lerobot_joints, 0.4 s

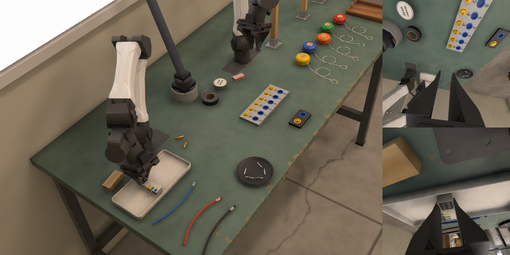R joints -59 -36 152 51 70 -55, 157 -410 21, 41 0 -91, 2 100 0, 26. L joints 41 -10 89 82 72 -42, 236 118 227, 3 -43 -90, 100 7 0, 22. Camera 903 -954 1081, -49 53 -69, 78 61 -9
{"right_j1.pos": -58.7, "right_j2.pos": -35.9, "right_j3.pos": 151.7, "right_j4.pos": 50.8, "right_j5.pos": 69.7, "right_j6.pos": -55.3, "right_grip.pos": 34, "left_j1.pos": 40.6, "left_j2.pos": -9.7, "left_j3.pos": 89.0, "left_j4.pos": 82.2, "left_j5.pos": 72.3, "left_j6.pos": -42.2, "left_grip.pos": 29}

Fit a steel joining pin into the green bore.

{"right_j1.pos": -58.8, "right_j2.pos": -35.9, "right_j3.pos": 152.2, "right_j4.pos": 50.3, "right_j5.pos": 69.7, "right_j6.pos": -55.3, "right_grip.pos": 54, "left_j1.pos": 40.6, "left_j2.pos": -9.7, "left_j3.pos": 89.0, "left_j4.pos": 82.2, "left_j5.pos": 72.3, "left_j6.pos": -42.2, "left_grip.pos": 29}
